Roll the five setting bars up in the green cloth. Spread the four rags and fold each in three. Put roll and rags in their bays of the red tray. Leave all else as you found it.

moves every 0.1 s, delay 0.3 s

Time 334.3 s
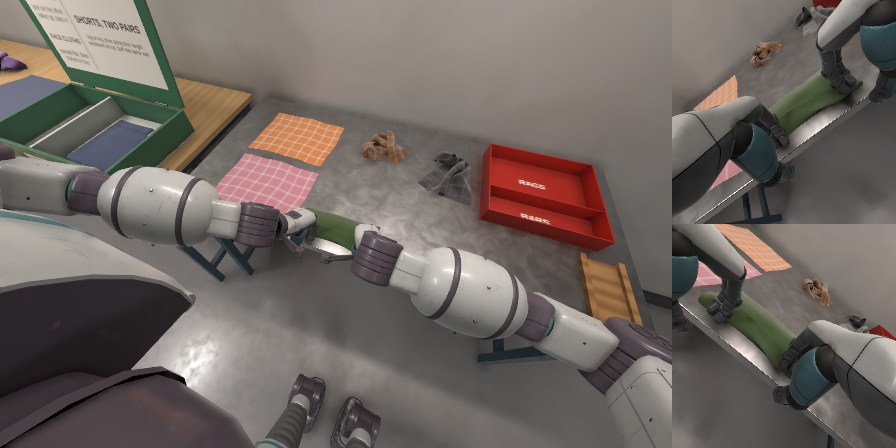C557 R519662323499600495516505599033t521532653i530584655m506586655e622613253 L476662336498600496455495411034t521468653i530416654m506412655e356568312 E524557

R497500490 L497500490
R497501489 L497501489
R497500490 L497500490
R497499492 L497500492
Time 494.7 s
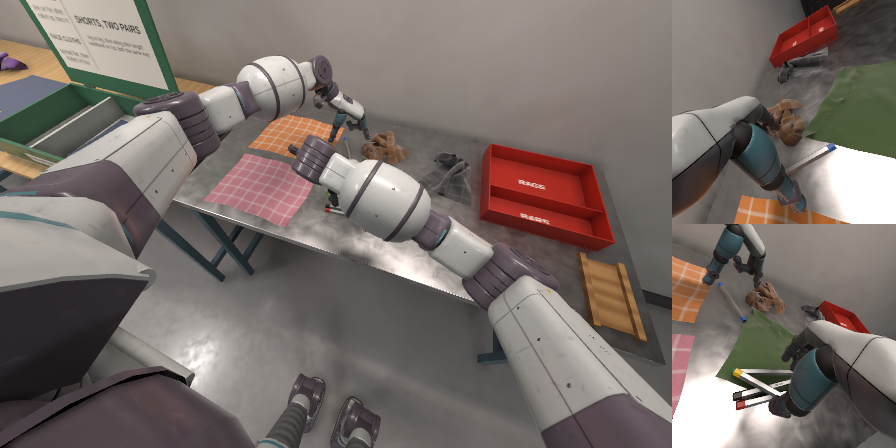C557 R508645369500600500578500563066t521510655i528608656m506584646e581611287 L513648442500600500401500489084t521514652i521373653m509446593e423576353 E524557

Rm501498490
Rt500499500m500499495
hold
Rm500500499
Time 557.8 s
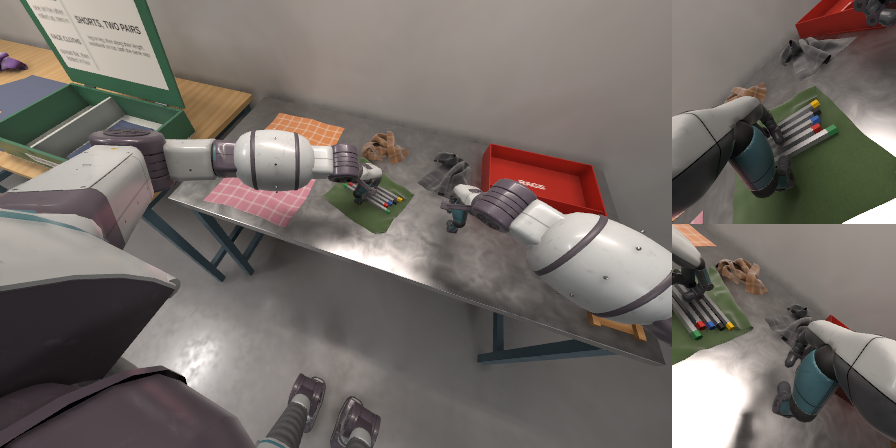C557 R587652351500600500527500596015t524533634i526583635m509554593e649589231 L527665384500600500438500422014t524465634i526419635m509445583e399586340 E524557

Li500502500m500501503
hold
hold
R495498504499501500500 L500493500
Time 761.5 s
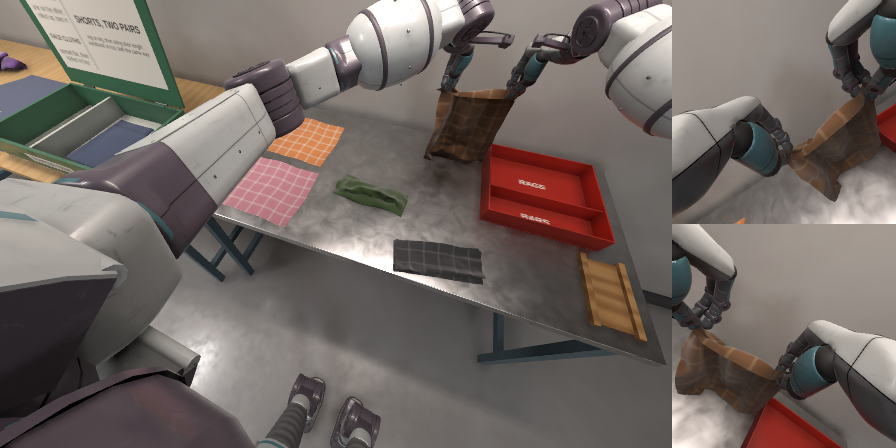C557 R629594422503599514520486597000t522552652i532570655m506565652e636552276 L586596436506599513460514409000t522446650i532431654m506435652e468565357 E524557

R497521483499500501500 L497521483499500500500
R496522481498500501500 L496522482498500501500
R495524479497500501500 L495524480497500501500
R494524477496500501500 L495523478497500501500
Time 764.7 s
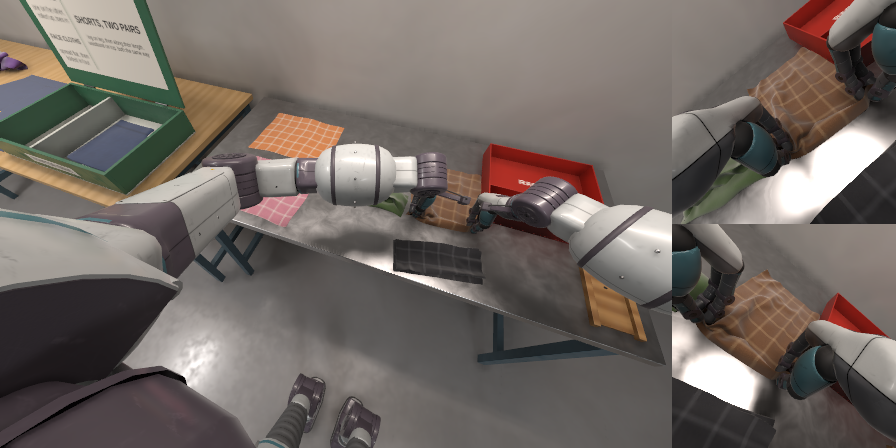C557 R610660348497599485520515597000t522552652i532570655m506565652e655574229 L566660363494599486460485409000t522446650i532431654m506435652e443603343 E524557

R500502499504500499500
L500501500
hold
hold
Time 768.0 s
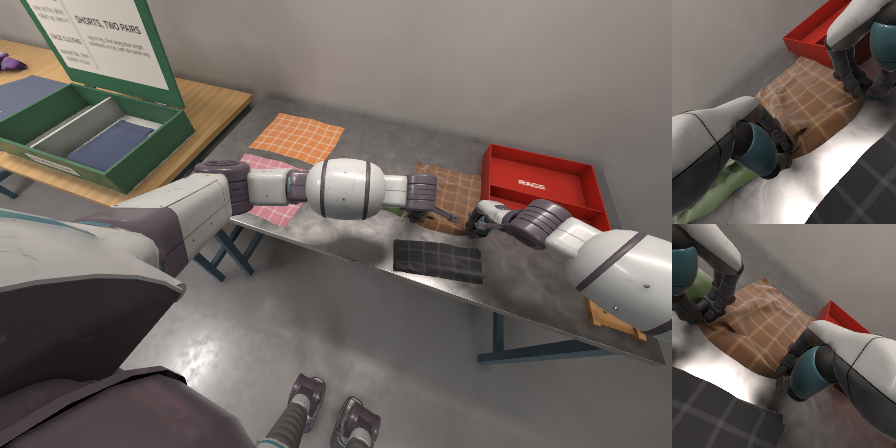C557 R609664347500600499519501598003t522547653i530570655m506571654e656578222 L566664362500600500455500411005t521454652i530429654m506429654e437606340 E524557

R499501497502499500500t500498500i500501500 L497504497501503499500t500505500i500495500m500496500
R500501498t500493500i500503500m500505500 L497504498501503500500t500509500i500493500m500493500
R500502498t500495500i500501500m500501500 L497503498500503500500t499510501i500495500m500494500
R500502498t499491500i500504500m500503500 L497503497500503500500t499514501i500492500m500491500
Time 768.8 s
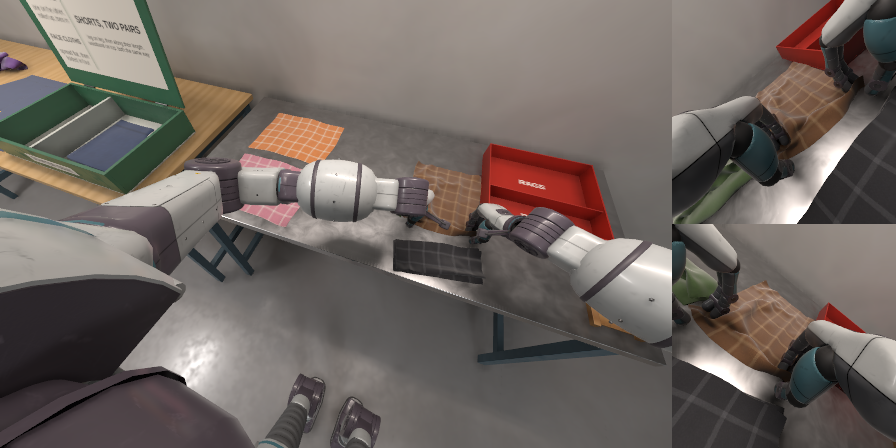C557 R608663344500600503519497598020t522538653i530579654m506578654e657577218 L564663360502600502447503415030t522465652i530414654m506415654e432604341 E524557

R500501498t501494501i500503500 L496504498500504500500t499514500
R500501498t501491501i500506500m500506500 L496504498500504500500t499514500i500496500m500495500
R499501498500499500500t501492501m500505500 L497503498500503500500t499510501
R499499498 L498501498
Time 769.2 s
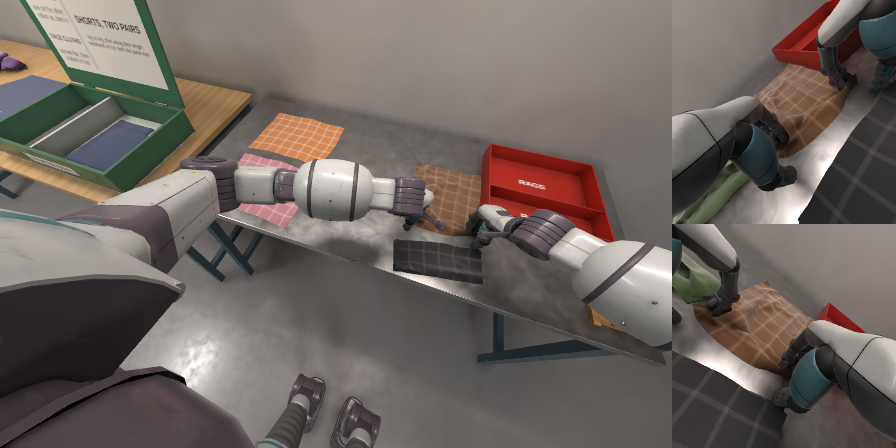C557 R608663343500600503518497598033t521529652i530583654m506583654e657577218 L563663359502600502442503418046t522476652i530410654m506411654e430603341 E524557

R500496498 L498498498t499503501m500498501
R500492498t500499500 L498494498t500499501
R499489498t500504500 L499490498t500494500m500500501
R498488498t500506500 L499488498t501491500m500501500
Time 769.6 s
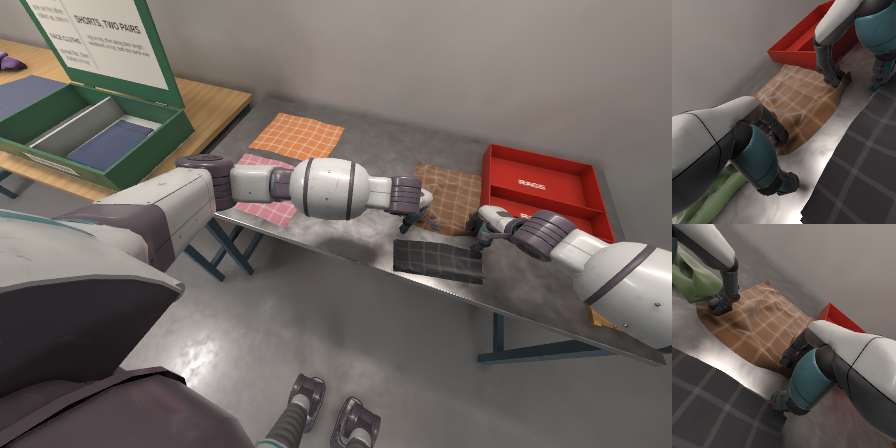C557 R608663342500600503517498599046t522522653i530589655m506589654e657577217 L562663358502600501439502421061t521488653i530406654m506406654e428603341 E524557

R499488499t500502500i500504500m500504500 L499488499t501492499e500493504
R500487503t500498500i500505500m500505500 L501487502t500494500e502491505
R500487507 L504486505500499500500t500497500
R500485512499500500500 L506485509500498501500
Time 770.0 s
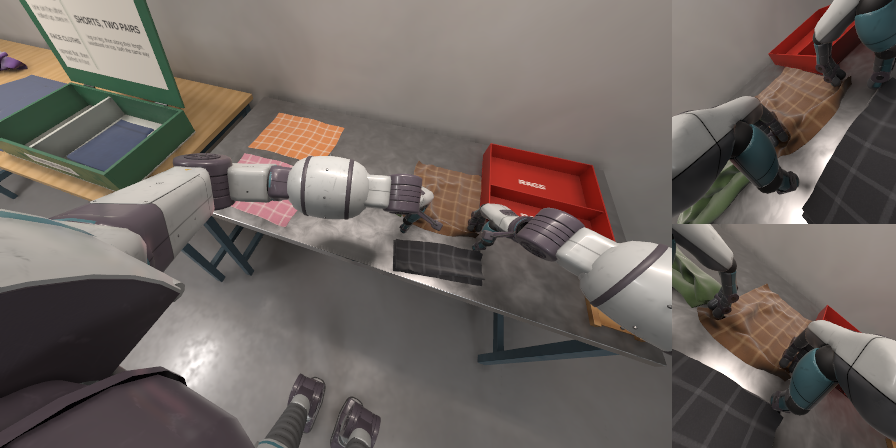C557 R608659341500600503517497599045t522523653i530589655m506589654e658575215 L561660357502600502439503421058t521484653i530406654m506405655e428602341 E524557

R500484516i500501500 L508484513500497501500
R500482521e499492518 L510482516500496500500
R500484522500499500500 L511483516499496500500
R500484521 L511483516499496500500
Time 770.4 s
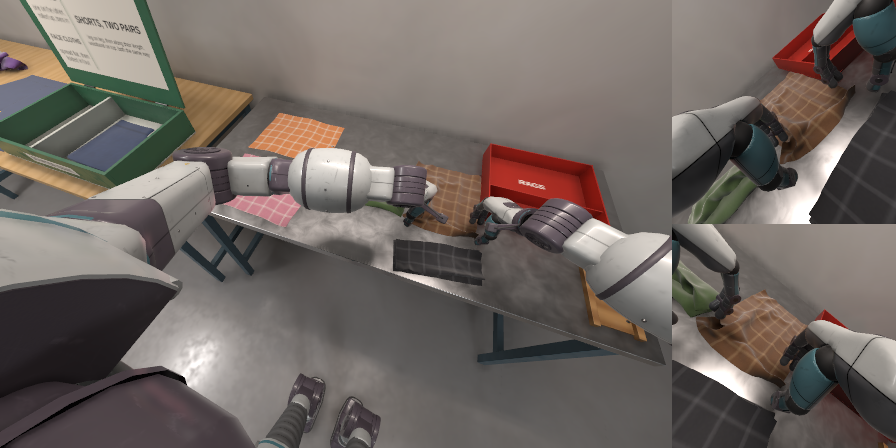C557 R608654343500600503517497599051t522522653i530593655m506594654e658573217 L562655358502600502440503420052t521479653i530406654m506406655e429599344 E524557

R500486519499499500500 L510485515500497500500
R500488516 L507489512500497501500
R500492512 L505492509
R499496506 L503495505500499500500
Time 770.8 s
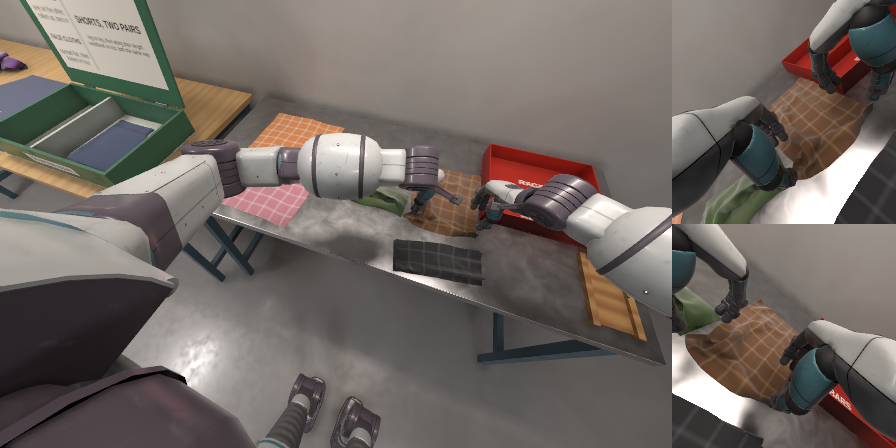C557 R608647352500600502516498599052t522522653i530594655m506594654e658571224 L567647366501600501445502417052t521478653i530406654m506406655e435596346 E524557

Le501497503
hold
hold
R500502500500499500500t500499500i500502500m500502500 L500502501t500502500i500498500m500498500
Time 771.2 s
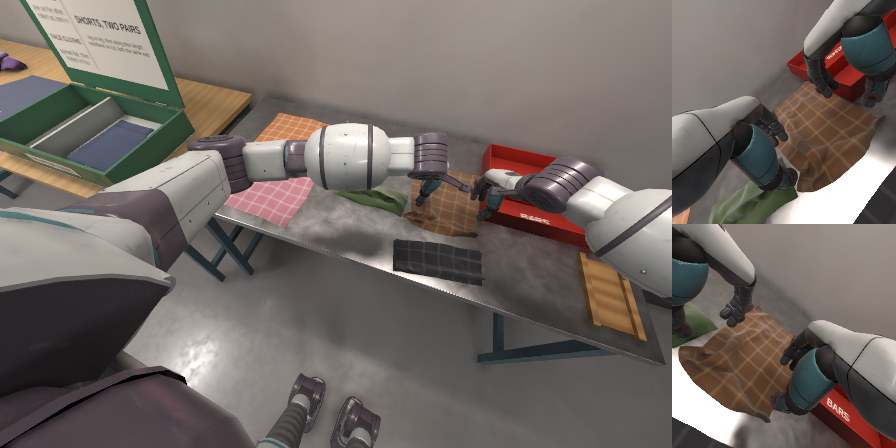C557 R607643357500600501515499599052t522522653i530594655m506594654e657570229 L569643369501600501447501415052t521478653i530406654m506406655e438595347 E524557

R498506500500498500500t500495500i500505500m500505500 L500505502501501500500t500505500i500494500m500495500
R496509499500496500500t500492500i500508500m500508500 L499509503t500509500i500491500m500491500
R495509499501495500500t500492500i500507500m500507500 L499509504500502499500t500510500i500490500m500490500
R494510499501495500500 L499510504500502499500
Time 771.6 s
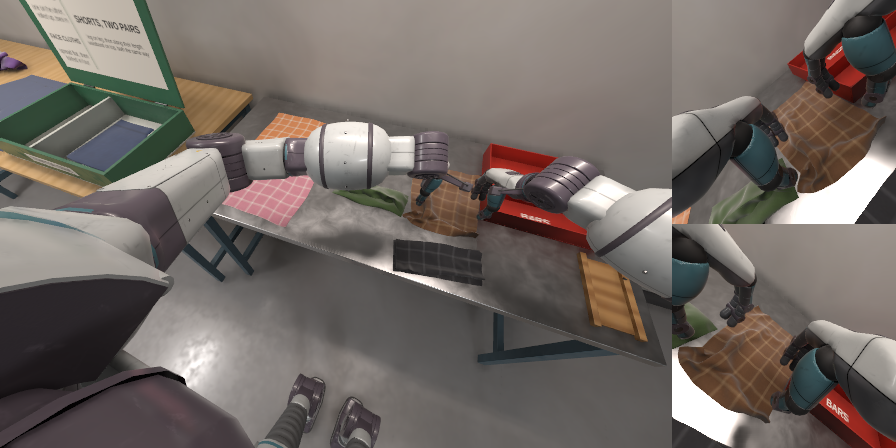C557 R607642357500600502515498599053t522522653i530594655m506594655e657570229 L569642370501600501447502415053t521479653i530406654m506405655e438594348 E524557

R493511498501495500500i500502500e499501501 L498511504500502500500
R493512498500495500500 L498512504500502500500
R494512499500495500500 L499512505501502499500
R494514499500495500500 L499513504501502499500
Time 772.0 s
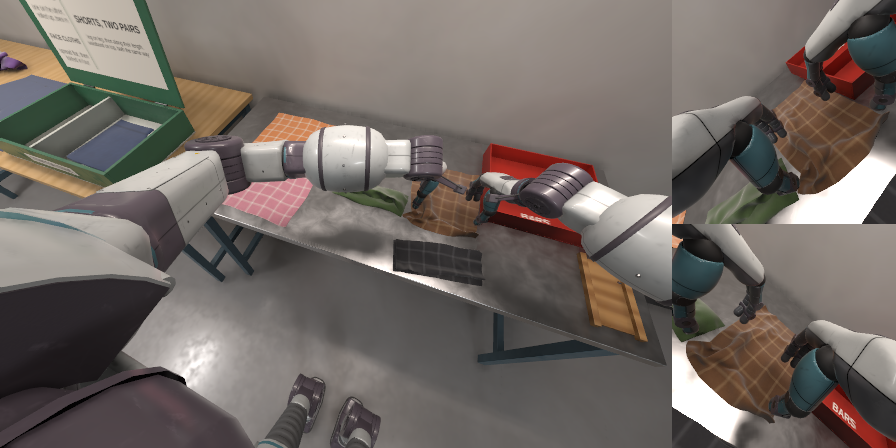C557 R605646357500600502509498600068t521514653i530602655m506602655e656571228 L569646371501600502445502416073t521488653i530395654m506395655e437595347 E524557

R495513499501495501500 L499512503500502500500
R497512499 L499512502
R498511499500498500500 L500512501500501500500
R499511500 L500511500e499502499
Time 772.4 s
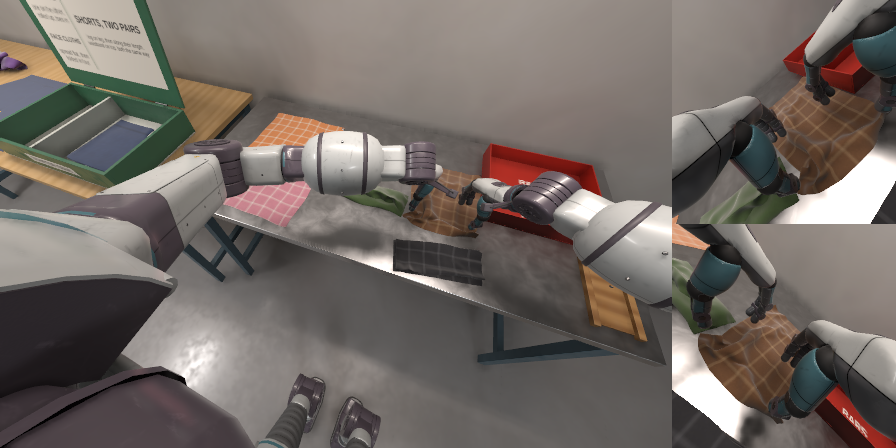C557 R603652357500600502501498600070t522513653i530603655m506603654e656572229 L568651373502600503443503418075t521490653i530394654m506394655e435596346 E524557

R499511500 L500510500e500501499
R499512500 L500511501e500503498
R500512500 L501512500e500505497
R500512500 L500512500e500505497
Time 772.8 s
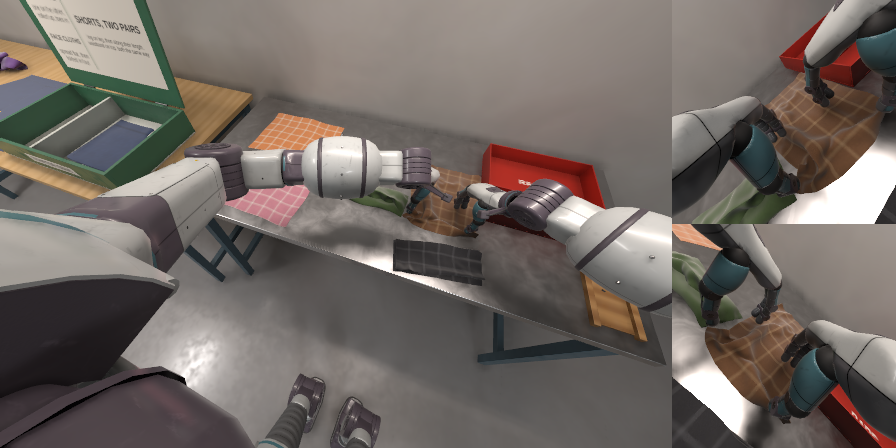C557 R602656356500600503498497600070t522513653i530603655m506603654e655574229 L568656374501600502441503419075t521490653i530394654m506394655e435598345 E524557

R501510500 L500510500e500504498
R500508500 L500508500
R500506499t500499500i500501500m500502500 L500506499
R500503499 L499503499t500502500i500498500m500498500
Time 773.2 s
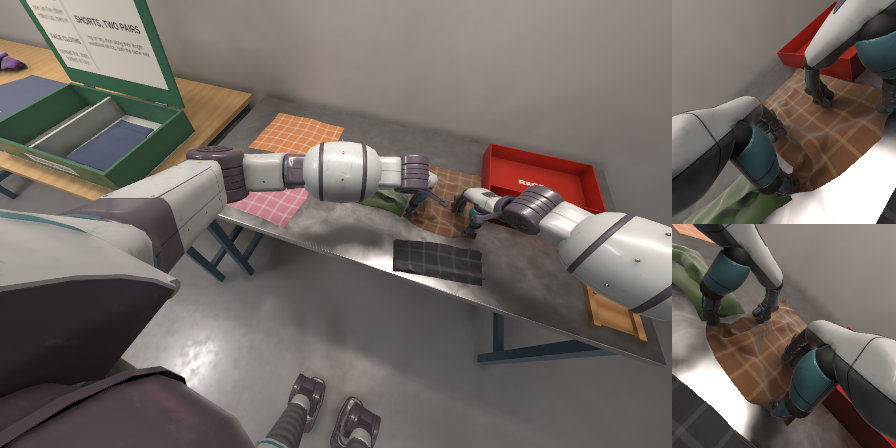C557 R602661356500600503498497600070t522513653i530603655m506603654e654577230 L568661374502600502441503419075t521490653i530394654m506394655e435599344 E524557

L497503499t500501500i500499500m500499500
R500503498t500497500i500502500m500502500 L497503499t500504500i500497500m500497500
R501503498m500501500 L497503499t500503500i500499500m500499500
R501503498t501495500i500503500m500502500 L497503499t500506500i500496500m500496500
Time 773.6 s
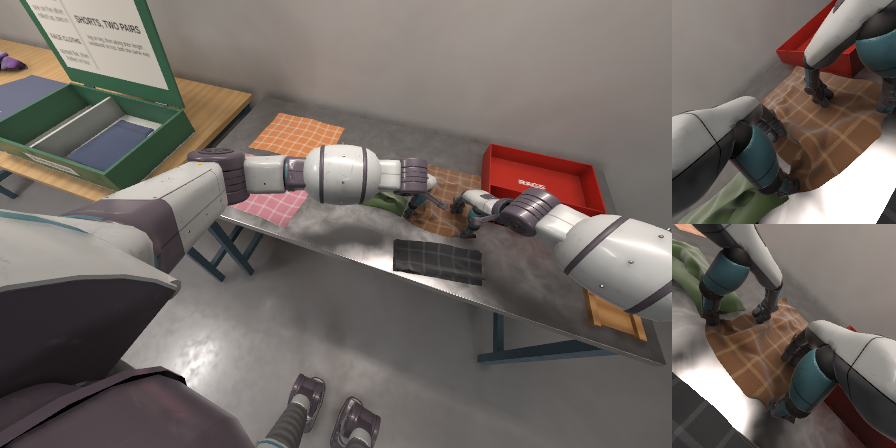C557 R602663357500600503498497600071t521513653i530604655m506604654e654577230 L568663374502600502441503419076t521490653i530394654m506394655e436600344 E524557

R501503498i500501500m500501500 L497503499t500504500i500499500m500499500
R501503498t501494500i500503500m500503500 L497502499t500507500i500496500m500496500
R501503498t501496500i500501500m500501500 L497502499t500504500i500499500m500499500
R501503498t500494500i500503500m500503500 L497502499t500507500i500495500m500496500
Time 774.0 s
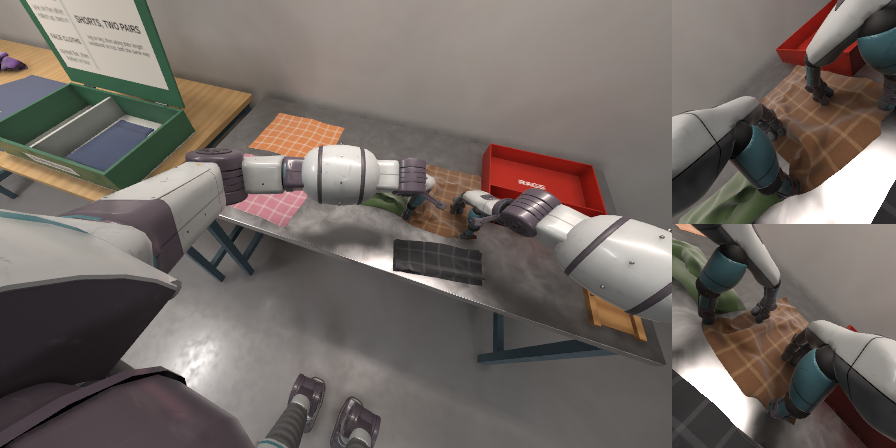C557 R602663356500600502498498600073t521512653i530605655m506605654e654577230 L567663373501600502441502419080t521492653i530392654m506392655e435600344 E524557

R501503498i500501500m500501500 L497502499t500504500i500498500m500498500
R501503498t500494500i500503500m500503500 L497502499t500506499i500495500m500495499
R501503497t500496500 L496502499i500498500
Rt500495500i500503500m500503500 L496502499t500506499i500496500m500496500
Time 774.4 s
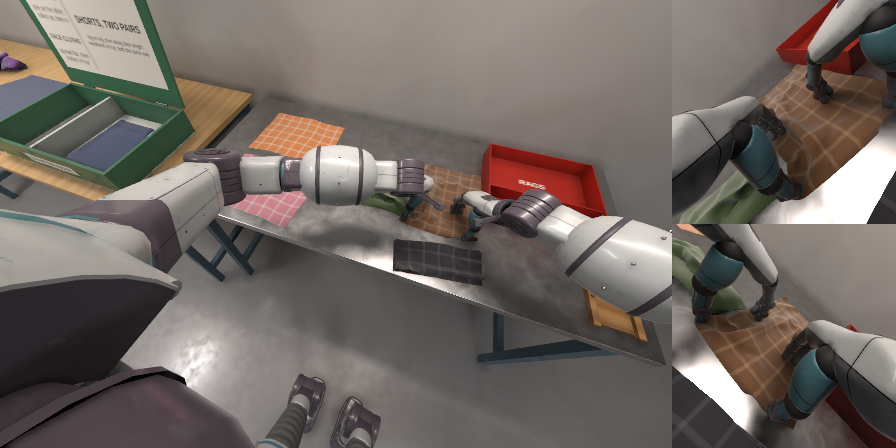C557 R602663355500600502498498600080t522507653i530608655m506608654e654577229 L566663373501600502441502419090t521498653i530389654m506388655e433600343 E524557

R501503498 L496502500t499503500i500498500m500498500
R501503498t499496500i500502500m500502500 L497502500t499505500i500496500m500497500
Rt499496500i500502500m500503500 L497502499t498502500i500499500m500499500
R501503498i500502500 L497502499t497504500i500496500m500496500
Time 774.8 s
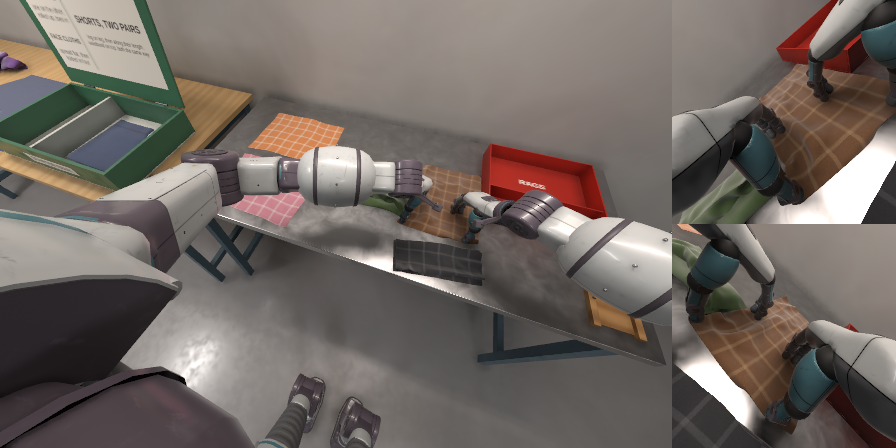C557 R602663355500600502498498600086t522504653i530610655m505610654e654577229 L565663372501600502441502419098t522503653i530385655m506384654e432600343 E524557

R502503497t498496500i500503500m500503500 L496502500t497502500i500498500m500498500
L496502500t497504500i500496500m500496500
R502503498t497497499 L496502499t496503499
Ri499500500m500499500
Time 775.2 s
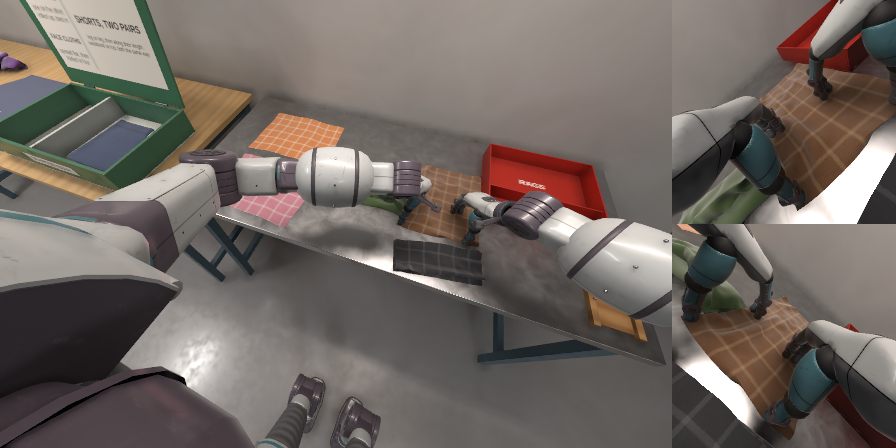C557 R602663354500600502498498600093t523500653i530613655m505613654e655577228 L564663371501600502442502419106t523507653i530381655m506381654e431601343 E524557

R501502499t499505500i499496500m500498500 Lt497499500
R501499499t499511501i500493500m500496500 L500498501t500497501i499502500m500502500
R501495499t499511501i500493500m500496500 L500494501t501492502i499505501m500503500
R500491500t499507501m500496500 L500490501t501490502i500507501m500504500
